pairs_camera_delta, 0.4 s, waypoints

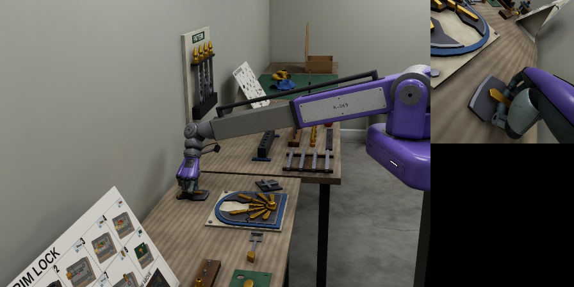R -78 187 1702, 4 95 32, -23 32 -92, 0, tips 18 35 104, 19 60 103, 7 31 72, -8 28 65, -17 31 57. Base. Camera 716, -4 -95 -32

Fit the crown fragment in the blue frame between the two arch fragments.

position x=-1 y=-7 z=-3 rotation rx=-0.2 ry=-0.1 rz=+0.0 grip=+1 thumb thumb_x=+2 thumb_y=+15 thumb_z=-9 index index_x=+3 index_y=-16 index_z=-9 middle middle_x=+0 middle_y=+1 middle_z=-1 ring ring_x=+0 ring_y=+1 ring_z=-2 little little_x=+0 little_y=+0 little_z=+0 | base forward=+0 left=+0 turn_left=+0.0
